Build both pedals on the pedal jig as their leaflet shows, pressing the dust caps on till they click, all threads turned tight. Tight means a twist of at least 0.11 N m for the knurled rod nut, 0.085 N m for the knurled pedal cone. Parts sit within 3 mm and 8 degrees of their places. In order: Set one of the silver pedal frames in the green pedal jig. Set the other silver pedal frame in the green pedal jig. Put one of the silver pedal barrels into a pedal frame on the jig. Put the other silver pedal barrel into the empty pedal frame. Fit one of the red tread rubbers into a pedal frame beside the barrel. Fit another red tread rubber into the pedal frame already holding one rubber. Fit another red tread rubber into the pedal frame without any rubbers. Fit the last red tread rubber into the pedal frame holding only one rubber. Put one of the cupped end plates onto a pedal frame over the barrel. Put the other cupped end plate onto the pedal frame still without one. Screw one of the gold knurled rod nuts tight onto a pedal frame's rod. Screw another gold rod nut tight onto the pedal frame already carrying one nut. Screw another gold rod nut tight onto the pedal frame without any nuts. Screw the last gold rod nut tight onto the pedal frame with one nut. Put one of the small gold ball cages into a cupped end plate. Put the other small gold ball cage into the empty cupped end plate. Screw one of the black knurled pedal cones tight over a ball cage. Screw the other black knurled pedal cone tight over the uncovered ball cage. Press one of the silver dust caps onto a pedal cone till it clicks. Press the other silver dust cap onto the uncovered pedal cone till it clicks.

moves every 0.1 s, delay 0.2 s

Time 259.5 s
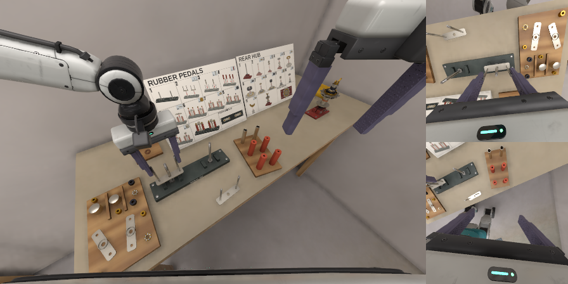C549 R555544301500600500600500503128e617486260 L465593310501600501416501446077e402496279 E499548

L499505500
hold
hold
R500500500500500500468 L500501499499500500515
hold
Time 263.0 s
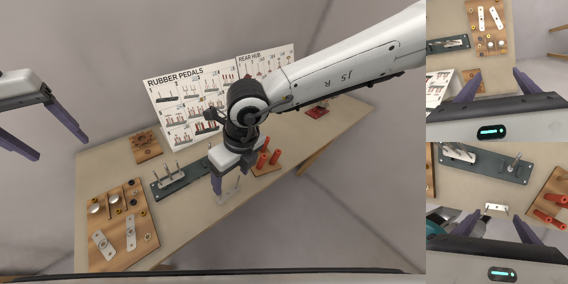C549 R516599300500600500580500560096e582497295 L406568307500600500416500446092e370512242 E499548

R500510500
R500504500
hold
hold
hold
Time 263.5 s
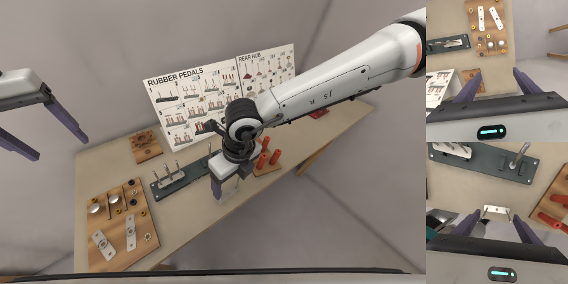C549 R516606300500600500580500561096e580499296 L406568307500600500416500446092e370512242 E499548

R500499500500500500460
R500499500500500500460
R500500500500500500460
hold
R500500500500500500460
R500500500500500500490
R500494501500500500490
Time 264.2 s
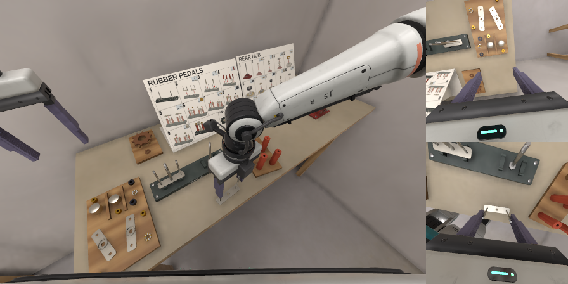C549 R516605300500600500580500561077e580499296 L406568307500600500416500446092e370512242 E499548

R499484502500500500490
R495472510500501500500
R489461521500502500500
R484456529500502500500e492488496 L500500500
R482456533500502500500e486490498
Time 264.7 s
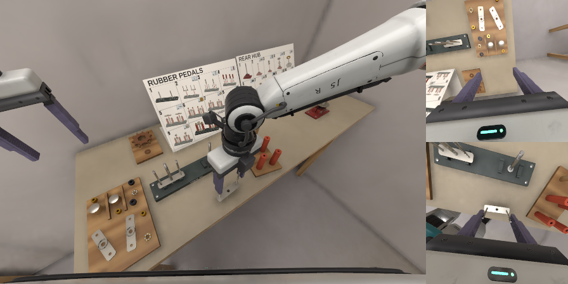C549 R515598302500600500580500560077e581497294 L406568307500600500416500446092e370512242 E499548

R480457536e482493500
R480459538501502500500e477495501
R481464536501502500500e475497502
R483473531501502500500e476501503
R488486523501502500500e481503503
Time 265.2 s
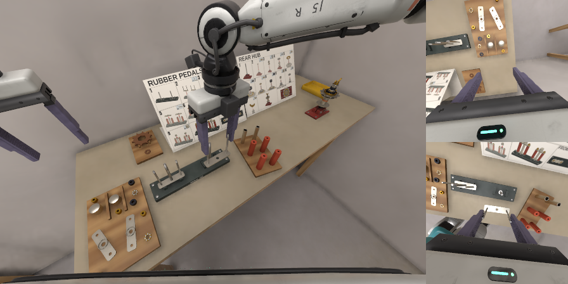C549 R505574321500600500582500557077e573493294 L406568307500600500416500446092e370512242 E499548

R493500513e490504503
R497507507e496503502
R499506503
R500503500
hold
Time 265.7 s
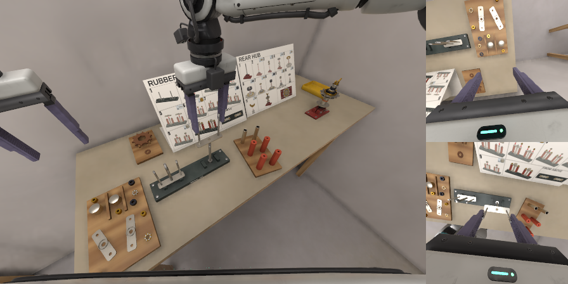C549 R499569331500600500584500555077e564494295 L406568307500600500416500446092e370512242 E499548

R500500500
hold
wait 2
R501502500
R501504501
R501506501
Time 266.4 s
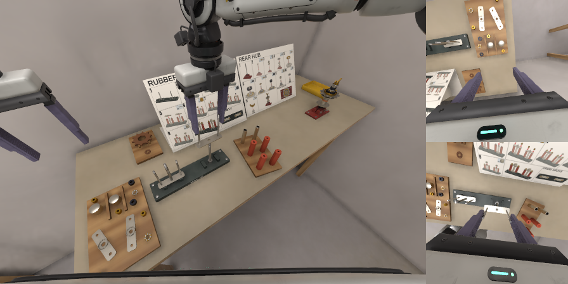C549 R499570331500600500584500555077e564495296 L406568307500600500416500446092e370512242 E499548

R500508500
R500510500
R500513500
R500519500
R500525500
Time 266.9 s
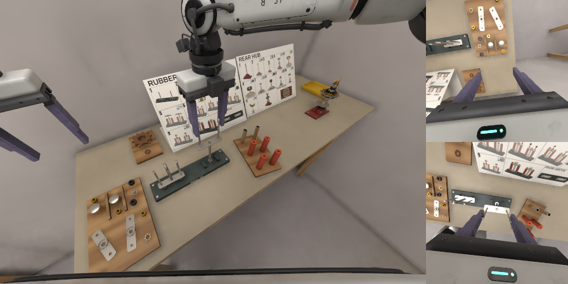C549 R499574332500600500584500555077e564496296 L406568307500600500416500446092e370512242 E499548

R500528501
R500528500
R500528500e497510504
R500527500e496510504
R500521500e498509504
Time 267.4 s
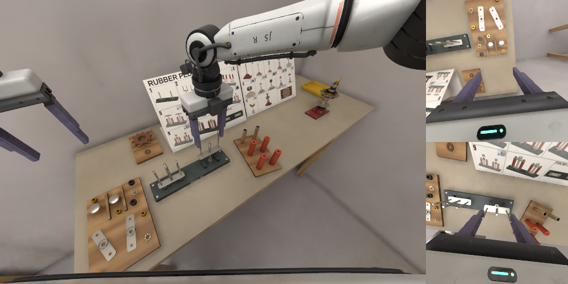C549 R499587332500600500584500555077e564502299 L406568307500600500416500446092e370512242 E499548

R500515500e499507503
R500509500e499503501
R500505500
R500502500
hold
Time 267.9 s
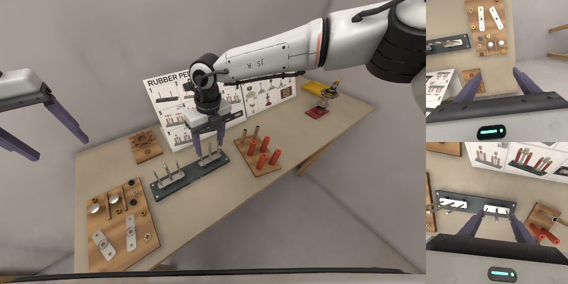C549 R499598332500600500584500555077e563506301 L406568307500600500416500446092e370512242 E499548

hold
R500501500500500500515
R500500500
hold
R500497500 L499500501500498500500
R500487499 L495500503500487500500
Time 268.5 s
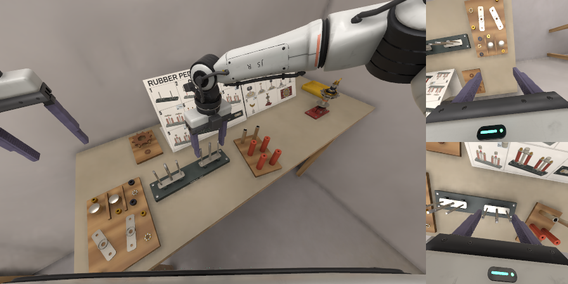C549 R499598332500600500584500555092e563506301 L406568307500600500416500446092e370512242 E499548

R501476500500501500500 L491499506500475500500
R502467502500506500500 L488499508500463500500
R506462505500512500500 L486500509500454500500e501500503
R517467512500522500500 L485500509500450500500
R529476521499530500500 L485500509500449500500
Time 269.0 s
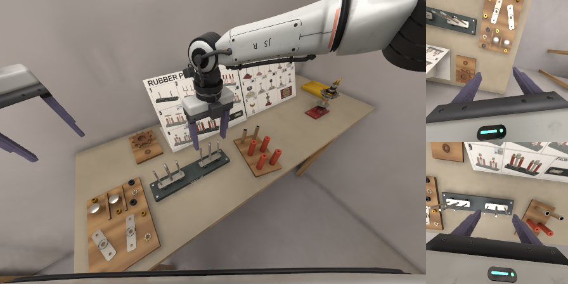C549 R500586332500600500587500549092e564502299 L402568310500600500448500414092e371511242 E499548

R539491528499533500500e517495496 L486499510500450500500
R545504533500534500500 L487499510500450500500
R546514534500534500500 L487500508500450500500
R544521532500534500500 L488500508500450500500e501499502
R538525528501533500500 L489500507500450500500
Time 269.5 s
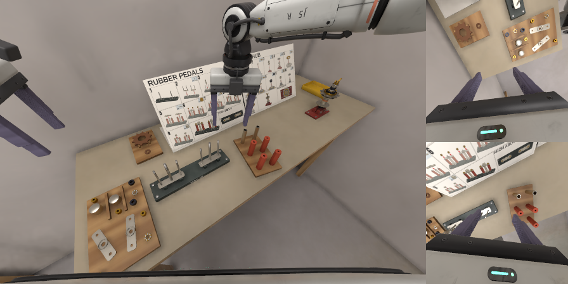C549 R519580347500600500600500492092e573498297 L394568315500600500542500409092e372509243 E499548

R530526522501530499500e509519506 L490500506500451501500
R518524514501520499500e506518506 L491499506500460501500
R508519506500509500500 L492500505500472500500
R502511502 L495501503500485500500
R500505500
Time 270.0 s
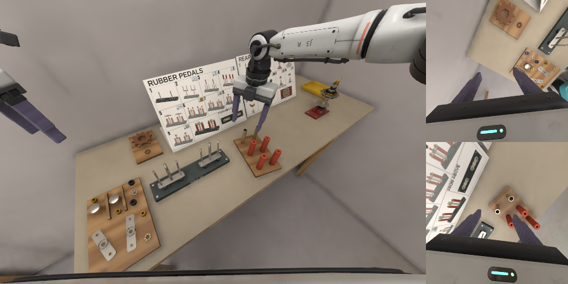C549 R535593359500600500583500444092e579508300 L388568318500600500596500473092e373507245 E499548

hold
hold
hold
R500504499
R500510498
R500520499
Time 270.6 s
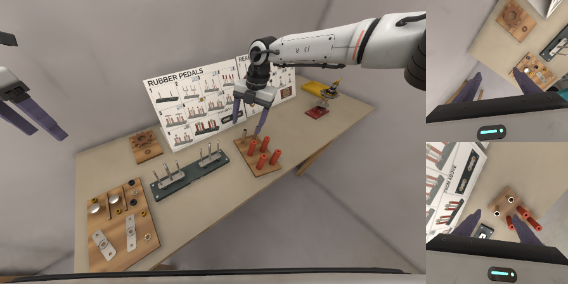C549 R535595359500600500582500443092e579510300 L387568319500600500598500481092e373507246 E499548

R500528500
R499522500
R499511500
R500504500
hold
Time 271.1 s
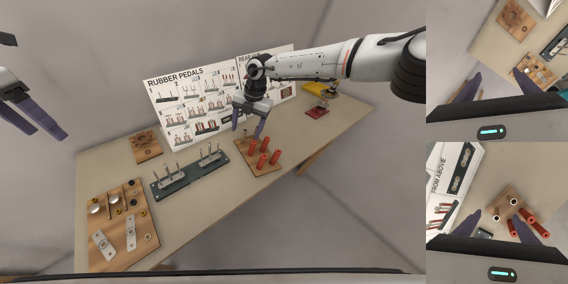C549 R535606358500600500583500444092e579515302 L387568319500600500598500481092e373507245 E499548

hold
hold
R500499500501500500460
R500499500501500500460
R500500500500500500460
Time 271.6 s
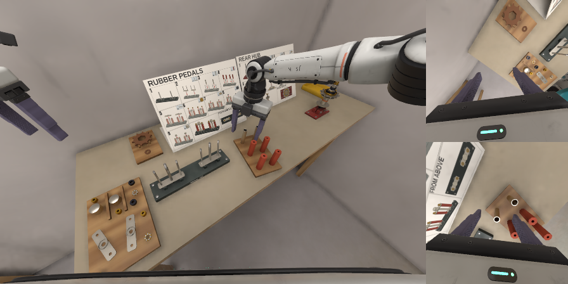C549 R535607358500600500583500444092e579515302 L387568319500600500598500481092e373507245 E499548

R500500500500500500460
R499500500500500500460
R500500500500500500460
R500500500500500500460
R500500500500500500471
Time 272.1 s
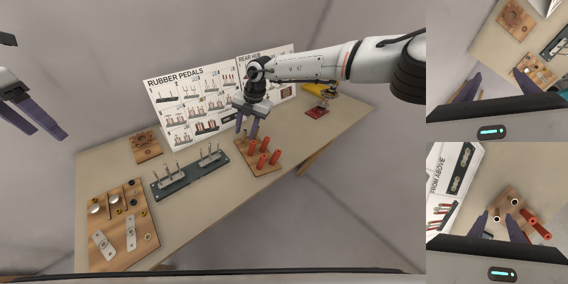C549 R535607358500600500582500443040e579515302 L387568319500600500598500481092e373507246 E499548

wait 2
R500499500
R500491500
R499482500
R497474497500498500500
R493469494500496500500e497482496
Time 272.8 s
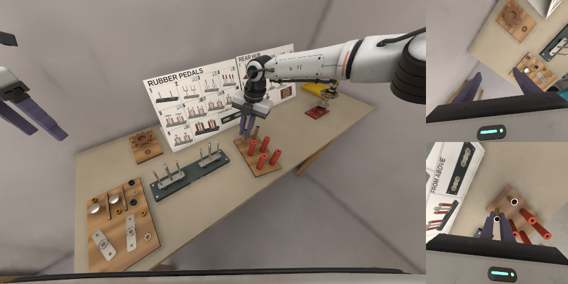C549 R535605358500600500583500444016e579514302 L387568319500600500598500481092e373507245 E499548

R482465487499493500500e493478494
R471463479499490500500
R464465473500489499500
R461469471500489499500
R458473470499489500500
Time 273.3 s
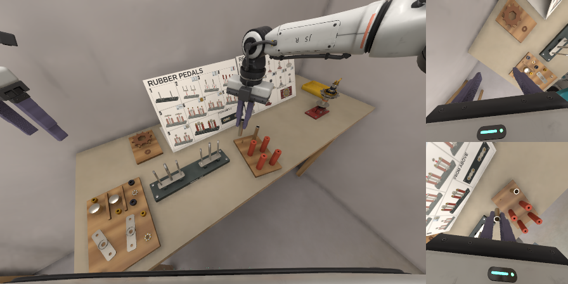C549 R527588352500600500588500453016e577504299 L387568319500600500598500481092e373507245 E499548

R459477470499490501500
R463482473500490500500e481487494
R469487477500490500500e481490495
R479496485499493500500
R488503492499496501500
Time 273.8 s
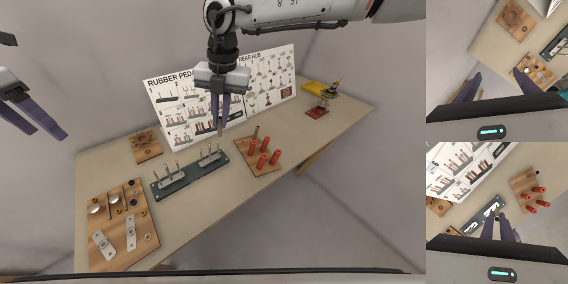C549 R505573336500600500596500472016e567494295 L387568319500600500598500481092e373507246 E499548

R495505497
R499503500
R500502500
hold
hold
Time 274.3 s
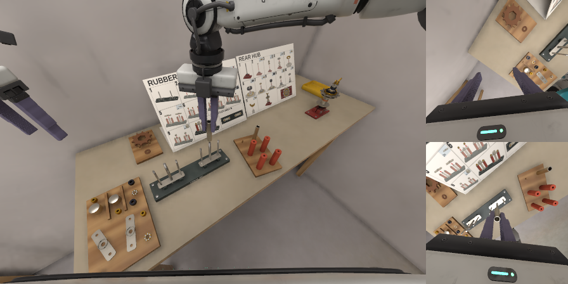C549 R499573331500600500598500479016e564494295 L387568319500600500598500481092e373507246 E499548

hold
hold
R500502500
R501504499
R501507499
R500509500
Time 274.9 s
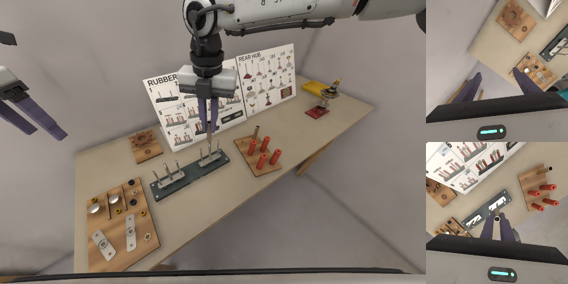C549 R499574331500600500598500479016e564494295 L387568319500600500598500481092e373507246 E499548

R499512500
R500516500
R500521500
R500524500
R500525500
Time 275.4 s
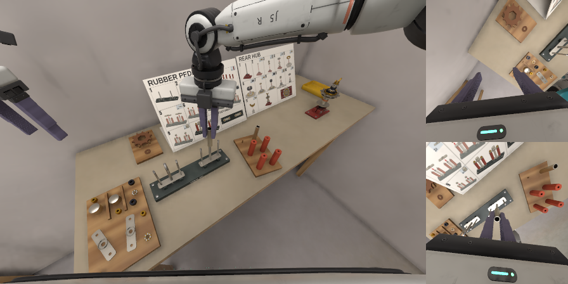C549 R499581331500600500598500479016e564497297 L387568319500600500598500481092e373507246 E499548

R500525500e496507504
R500525500
R500524500
R501520500 L500500500
R500514500
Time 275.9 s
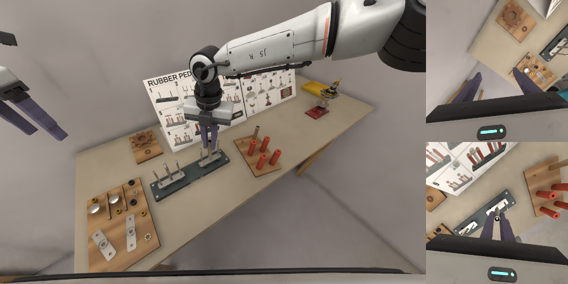C549 R499595331500600500598500479016e563502299 L387568319500600500598500481092e373507246 E499548

R500509500
R500505500
R500502500
hold
hold
R500501500500500500520
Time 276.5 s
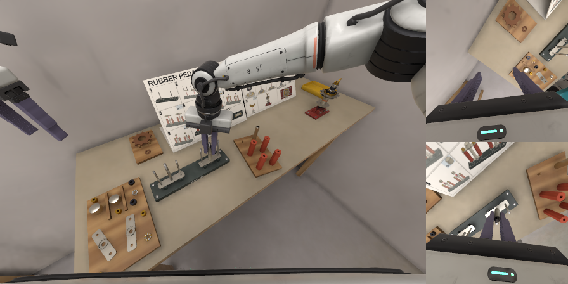C549 R499601331500600500598500479016e562506301 L387568319500600500598500481092e373507246 E499548

R500500500
hold
R500497500
R500487500
R500474500
R502463501500503500500
R506456504500506500500
R516456510500511500500e510480490
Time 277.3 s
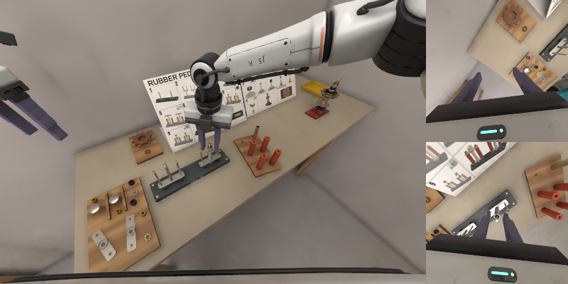C549 R499595331500600500598500479036e563503300 L387568319500600500598500481092e373507245 E499548

R528462517500516500500e515483490
R540476525500519500500e521492494
R548492530499519500500e523501498
R551505532500519500500
R551514532500519500500
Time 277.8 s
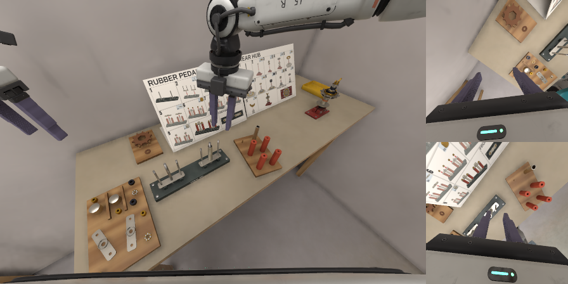C549 R511574339500600500590500456036e571494295 L387568319500600500598500481092e373507246 E499548

R549521532500519500500
R547526530500518499500
R541528526501518499500e512524508
R533528521501516499500
R521525514501510500500
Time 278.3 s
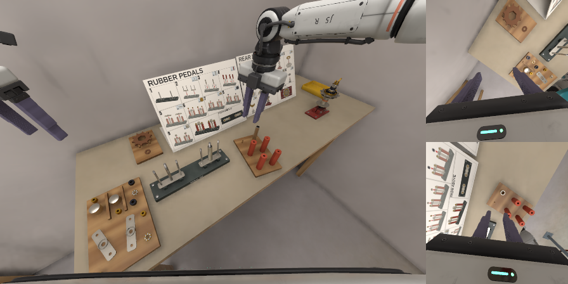C549 R539583357500600499568500427036e582502297 L387568319500600500598500481092e373507245 E499548

R509520507501505500500
R503512502
R500505500
hold
hold
